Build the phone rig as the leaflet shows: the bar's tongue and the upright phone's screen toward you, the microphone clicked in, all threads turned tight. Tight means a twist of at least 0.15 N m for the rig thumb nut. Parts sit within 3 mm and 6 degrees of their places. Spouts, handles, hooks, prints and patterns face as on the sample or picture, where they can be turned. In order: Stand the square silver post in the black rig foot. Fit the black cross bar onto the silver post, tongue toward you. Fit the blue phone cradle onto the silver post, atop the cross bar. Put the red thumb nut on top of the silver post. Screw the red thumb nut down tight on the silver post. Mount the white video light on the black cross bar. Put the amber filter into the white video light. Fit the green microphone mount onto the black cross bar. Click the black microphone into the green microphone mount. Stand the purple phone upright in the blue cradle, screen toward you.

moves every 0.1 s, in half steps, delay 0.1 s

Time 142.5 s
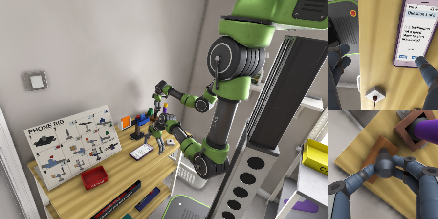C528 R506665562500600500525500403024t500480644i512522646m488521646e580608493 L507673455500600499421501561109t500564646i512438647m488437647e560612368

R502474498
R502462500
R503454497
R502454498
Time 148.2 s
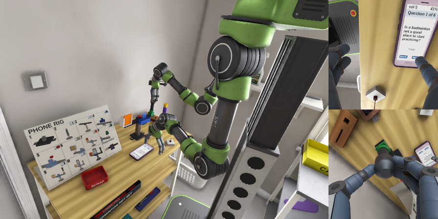C528 R498627528498600493534494406024t500480644i512521646m488521646e577608487 L507673455500600499421501561109t500564646i512438647m488437647e560611368

R502524498t500528487i500472488
Rt500530484i500474489m500475490
R501520496
hold
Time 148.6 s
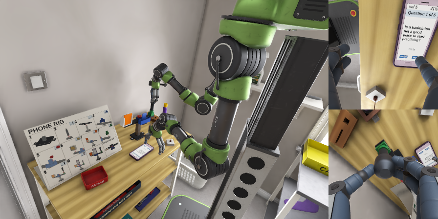C528 R498628528497600493534494406024t500480643i512521646m488521646e577608487 L507673455500600499421501561109t500564646i512438647m488437647e560611368

hold
R499506496502500500500
R499496494503500497500
R493490489505500497500
R491488486507500494500
R490488484507500494500
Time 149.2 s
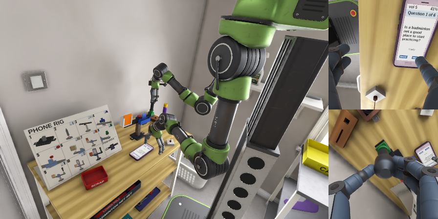C528 R497627527498600494534495406024t500480643i512521646m488521646e577608487 L507673455500600499421501561109t500564646i512438647m488437647e560612368

R493488485507500494500
R495490489
hold
hold
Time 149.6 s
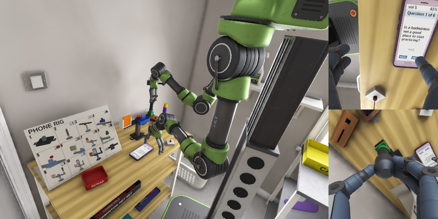C528 R496626525501600497534497406024t500480643i512521646m488521646e574608486 L506673455500600499421501561109t500564646i512438647m488437647e560612368

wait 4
R502500500
hold
hold
Rt500516494i500486496m500487496 L478506511
Rt500501500i500499500m500499500 L454512523
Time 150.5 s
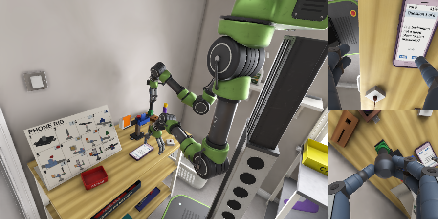C528 R496625525502600497534497406025t500480643i512522646m488521646e574608486 L506673455500600499421501561109t500564646i512438647m488437647e560612368

Rt500499500i500501500m500501500 L424520536
R502496500t500498500i500502500m500502500 L413528541502500500500
R502480500t500497500i500503500m500503500 L426538535
R502456498t500492501i500508500m500509500 L450542522
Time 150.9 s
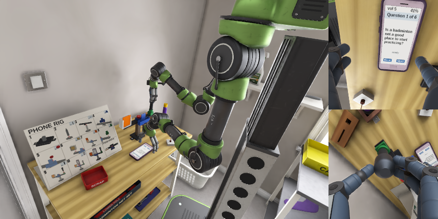C528 R496625525502600497534497406031t500477644i512525647m488524646e574608486 L494677461501600500421501561109t500564646i512438647m488437647e554612378

R502424500500500502500t500490501i500508500m500509500 L476534510500498500500
R504398501502502508500m500506500
R509384514506504519500t500496501
R512378526511508532500
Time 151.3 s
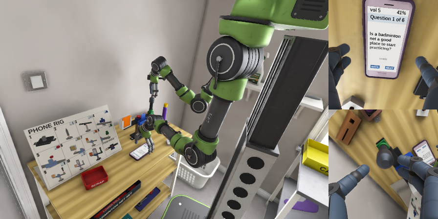C528 R496612526498600498533499406048t500467645i512532647m488532646e569606488 L491682462501600499420501561109t500564646i512438647m488437647e552612381

R517380537516510543500
R518382543519512549500
R518392541519512547500
R517404537516510542500
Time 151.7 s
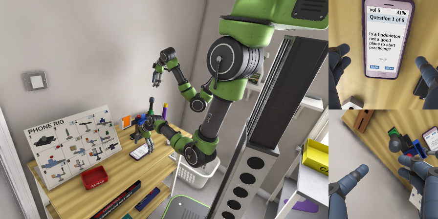C528 R497596531478597507527513405049t500467646i512532647m488532646e570606489 L491682463501600499420501560109t500564646i512438647m488437647e552612381

R513422530514508534500
R511440522510506526500
R507462513508504517500
hold
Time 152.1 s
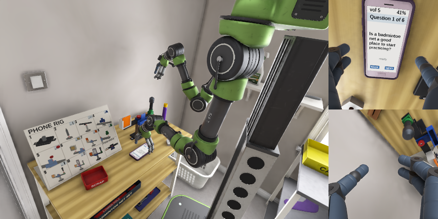C528 R499583537461591515519525405049t500467646i512532647m488532646e571606490 L491682463501600499420501560109t500564646i512438647m488437647e552612381

hold
hold
hold
L502514500t500496500i500503500m500504500
L502530500t500489500i500511500m500512500
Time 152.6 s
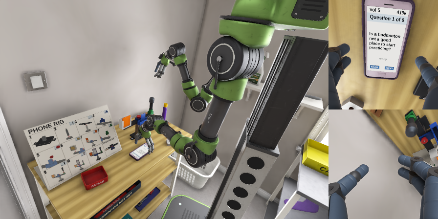C528 R499582537459590517518526405049t500467646i512532647m488532646e571606490 L491682463501600499420501560109t500564646i512438647m488437647e552612381

L502538500500502500500t500489500i500511500
L502536500t500489500i500511500m500511500
L502526500t500489500i500511500m500512500
Lt500489500i500511500m500512500
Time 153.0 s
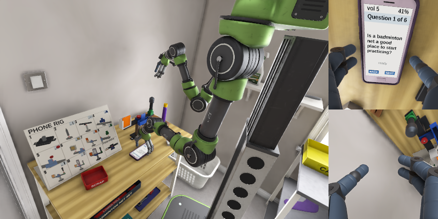C528 R499582537459590517518526405049t500467646i512532647m488532646e571606490 L491687463501600499421501561083t500551646i512451647m488451647e552612382

Lt500499500i500500499m500501500
Lt500495500i500503500m500503500
Lt500489499i500507500m500507500
Lt500485499i500510500m500510500
Li500510500m500511500
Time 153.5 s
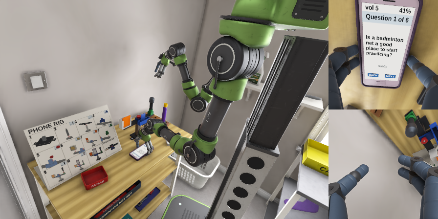C528 R499582537459590517518526405049t500467646i512532647m488532646e571606490 L491688463501600500421501561075t500546645i512454646m488454647e551612383

Lt500484499i500514499m500514499
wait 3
L502502498
hold
L502500498
L502492498
L502482498
L502466498
L502454498
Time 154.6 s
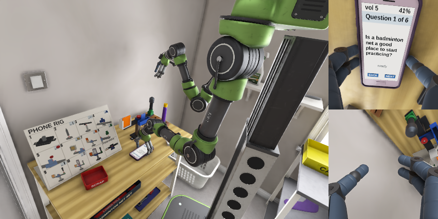C528 R499582537459590517518526405049t500467646i512532647m488532646e571606490 L491688463501600499421501561074t500546645i512454646m488455647e552612382

L502460500
L502472500
hold
hold
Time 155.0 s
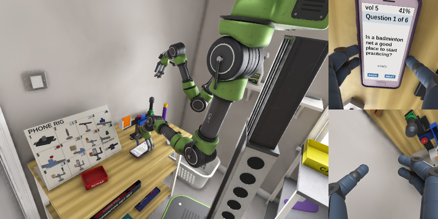C528 R499582537459590517518526405049t500467646i512532647m488532646e571606490 L491682463501600500421501561074t500546645i512454646m488455647e552612381

hold
hold
L506490499504488489500
L510480498507476476500
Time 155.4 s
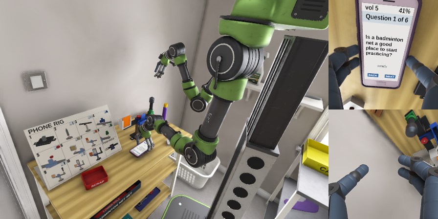C528 R499582537459590517518526405049t500467646i512532647m488532646e571606490 L491682463502600500420502560074t500546645i512454646m488455647e552612381

L514468499513460460500
L518458500517450447500
L520452499519442440500
L522450499520440436500
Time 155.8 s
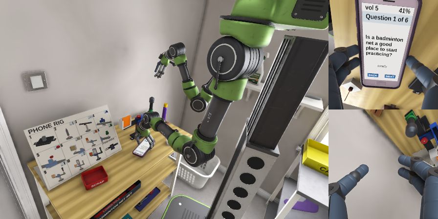C528 R499582537459590517518526405049t500467646i512532647m488532646e571606490 L494677463521597508412515544074t500546645i512454646m488455647e551612382

L523448501522438433500
L521448501522438433500
L521448501521438432500
L519448502521440432500
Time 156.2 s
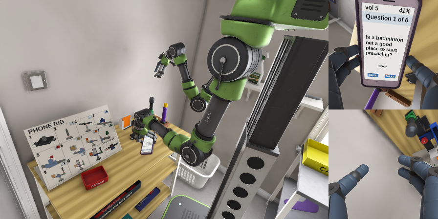C528 R499582537459590517518526405049t500467646i512532647m488532646e571606490 L498670464547583530412544518074t500546645i512455646m488455647e549612383

L519448502521440432500
L517448502521440432500
L517448504521440432500
L515448505523440431500
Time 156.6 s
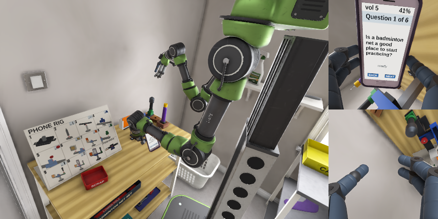C528 R499582537459590517518526405049t500467646i512532647m488532646e571606490 L501660465560555559435576496074t500546645i512455646m488455647e549612381

L512450508523442431500
L512450508523442431500
L510450510523444429500
L509450512523444429500
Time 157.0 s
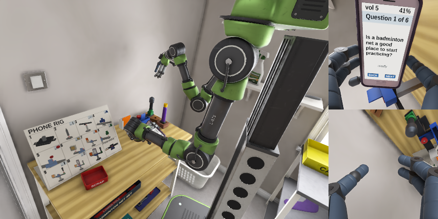C528 R499582537459590517518526405049t500467646i512532647m488532646e571606490 L503653467554529579464593491074t500546645i512455646m488455647e552612379

L505452513522444427500
L504452516524444427500
L502452518524446427500
L500454518526448424500
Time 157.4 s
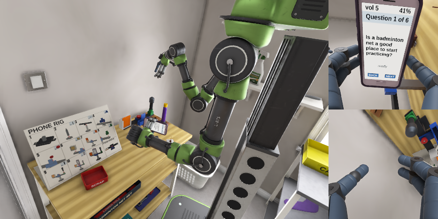C528 R499582537459590517518526405049t500467646i512532647m488532646e571606490 L503645470533501594504600497074t500546645i512455646m488455647e557612376

L499454521526448424500
L497458523525450422500
L494458526525450422500
L492460527527452422500
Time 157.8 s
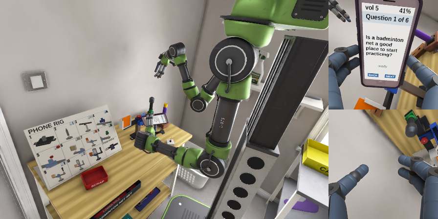C528 R499582537459590517518526405049t500467646i512532647m488532646e571606490 L501637474498480598545587519074t500546645i512455646m488455647e565611370

L490464529527452420500
L488466529527454420500
L487470532527454420500
L483470533527454420500
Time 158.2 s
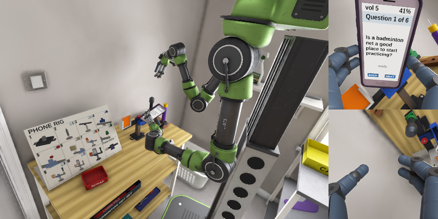C528 R499582537459590517518526405049t500467646i512532647m488532646e571606490 L499631479463475590569558544074t500546645i512455646m488455647e568610365

L481476535526454418500
L479480536526456418500
L478486538523458423500
L477494536521462432500
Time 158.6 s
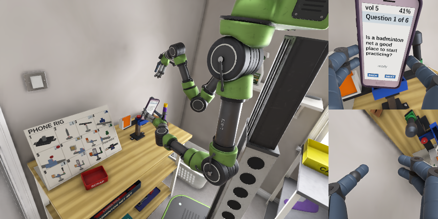C528 R499582537459590517518526405049t500467646i512532647m488532646e571606490 L494628484435487574572519567074t500546645i512455646m488455647e565610362

L475504534514472452500
L474514529507484470500
L480512521
hold
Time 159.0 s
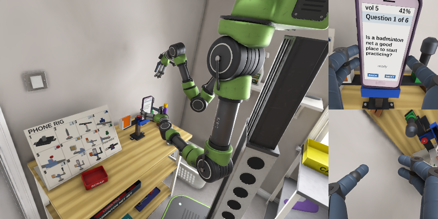C528 R499582537459590517518526405049t500467646i512532647m488532646e571606490 L490630489424499565565500576074t500546645i512455646m488455647e562611365

hold
hold
hold
L500498500
L497498503502498502500
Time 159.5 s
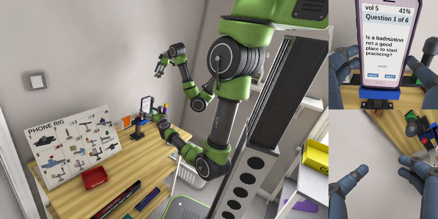C528 R499582537459590517518526405049t500467646i512532647m488532646e571606490 L490630490424499565565499576074t500546645i512455646m488455647e561611366

L493500506
L495504503
L498508502500498500500
L500512500
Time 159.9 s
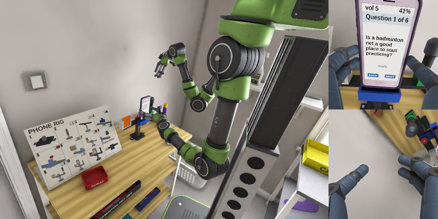C528 R499582537459590517518526405049t500467646i512532647m488532646e571606490 L488631491424498565565499576074t500546645i512455646m488455647e560611368

L502512500
L502514500
L502514500
L502514500
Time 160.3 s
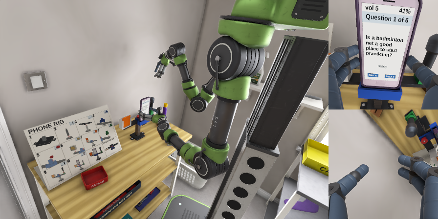C528 R499582537459590517518526405049t500467646i512532647m488532646e571606490 L488633491423499564564499577074t500546645i512455646m488455647e560612368

L502514498
L503514497
L505514497500500502500
L509512496501498504500
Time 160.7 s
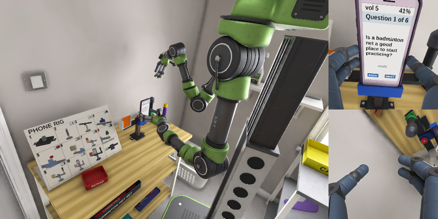C528 R499582537459590517518526405049t500467646i512532647m488532646e571606490 L488635491423499564564499577074t500546645i512455646m488455647e560612369

L512512497
L512510497501498504500
L513512495501498506500
hold
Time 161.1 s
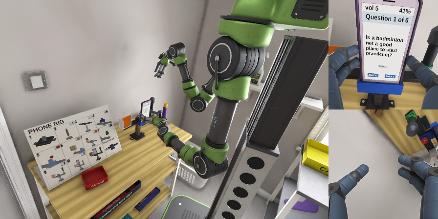C528 R499582537459590517518526405049t500467646i512532647m488532646e571606490 L490637490423497564564500577074t500546645i512455646m488455647e560612369

hold
hold
hold
hold
Lt500487499i500510500m500510499
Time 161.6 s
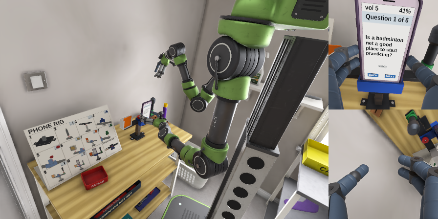C528 R499582537459590517518526405049t500467646i512532647m488532646e571606490 L491638490423495563563501578074t500546645i512455646m488455647e560612369

Lt500495500i500504500m500504500
Lt500501500i500499500m500499500
Lt500502500i500498500m500498500
Lt500502500i500498500m500498500
L503498495
L517500486t500501500i500499500m500499500
L533502472
L554502457
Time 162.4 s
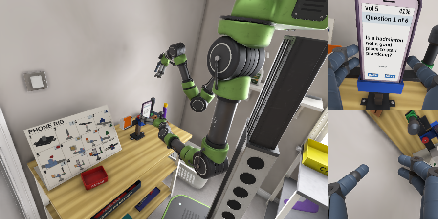C528 R499582537459590517518526405049t500467646i512532647m488532646e571606490 L492638489423495563563500578080t500549645i512452646m488452647e560611367

L568502446
L578504439
L578504439
L557504454
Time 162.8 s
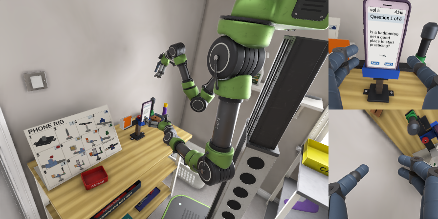C528 R499582537459590517518526405049t500467646i512532647m488532646e571606490 L501639481423495563563500578080t500549645i512452646m488452646e563609356

L533502472
hold
hold
hold
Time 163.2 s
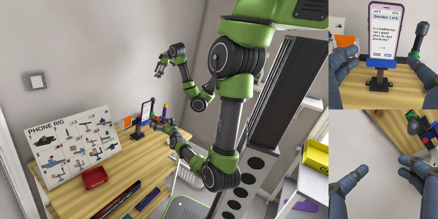C528 R499582537459590517518526405049t500467646i512532647m488532646e571606490 L507639477423495563563500578080t500549645i512452646m488452646e563608352

hold
R504498499
hold
L504500499
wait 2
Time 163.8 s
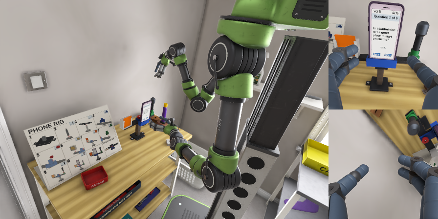C528 R499582537459590517518526405049t500467646i512532647m488532646e571606490 L507639477423495563563500578080t500549645i512452646m488452646e563608352

L504498499
hold
hold
hold
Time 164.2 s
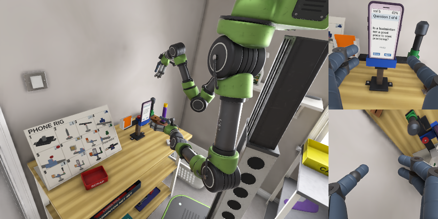C528 R499582537459590517518526405049t500467646i512532647m488532646e571606490 L507639477423495563563500578080t500549645i512452646m488452646e563608352

hold
hold
hold
hold
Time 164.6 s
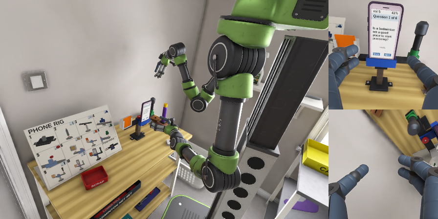C528 R499582537459590517518526405049t500467646i512532647m488532646e571606490 L507639477423495563563500578080t500549645i512452646m488452646e563608352

done
